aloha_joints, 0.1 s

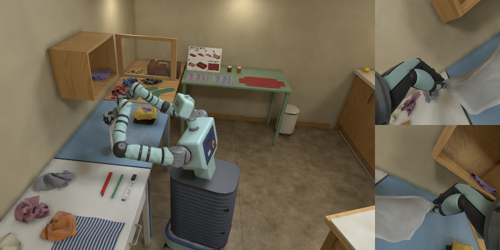R joints 95 33 -25 81 79 -121 93, 673 -82 306, 19 19 -96, 98 -11 18, 0, tips 12 34 105, 19 41 105, 5 42 106. L joints 106 55 -51 99 97 -122 121, 620 129 306, 25 -10 -96, -93 -32 -20, 0, tips 13 -32 105, 18 -43 106, 7 -43 106. Torso joints 150. Base. Camera -306 1325 1227, 26 -80 -54, -94 -34 5
[1.844, 0.956, -0.897, 1.723, 1.700, -2.122, 2.118, 0.00, 0.013, -0.032, 0.105, 0.018, -0.043, 0.106, 0.007, -0.043, 0.106, 1.666, 0.574, -0.439, 1.416, 1.380, -2.113, 1.617, 0.00, 0.012, 0.034, 0.105, 0.019, 0.041, 0.105, 0.005, 0.042, 0.106, 0.150, 0.000, 0.000, 0.000]

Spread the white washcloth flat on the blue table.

[1.850, 0.968, -0.903, 1.752, 1.726, -2.136, 2.137, 0.00, 0.016, -0.063, 0.090, 0.016, -0.023, 0.096, 0.004, -0.032, 0.100, 1.651, 0.588, -0.434, 1.462, 1.412, -2.140, 1.638, 0.00, 0.016, 0.064, 0.090, 0.015, 0.022, 0.094, 0.004, 0.031, 0.099, 0.150, 0.000, 0.000, -0.001]
